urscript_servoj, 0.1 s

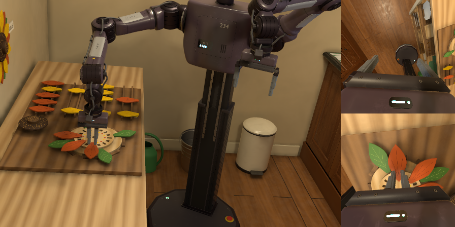R joints 76 46 -93 71 -74 -6 -91, 543 -323 79, 0 -1 -100, 43 -90 1, 13. L joints -26 143 43 106 -77 45 144, 454 236 422, 0 0 -100, 0 -100 0, 110. Torso joints 860. Base. Camera 1788 412 980, -84 -29 -46, -37 92 10
servoj([1.3244, 0.8019, -1.6300, 1.2370, -1.2918, -0.0996, -1.5918]) # right
rq_move(224) # right
servoj([-0.4568, 2.5024, 0.7497, 1.8522, -1.3428, 0.7778, 2.5078]) # left
rq_move(0) # left
set_torso([0.860])
set_base([0.000, 0.000, 0.0000])

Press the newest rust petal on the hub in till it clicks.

servoj([1.3072, 0.8595, -1.6243, 1.3079, -1.2777, -0.1087, -1.5818]) # right
rq_move(255) # right
servoj([-0.4579, 2.5033, 0.7489, 1.8506, -1.3424, 0.7776, 2.5069]) # left
set_base([0.000, 0.000, -0.0001])
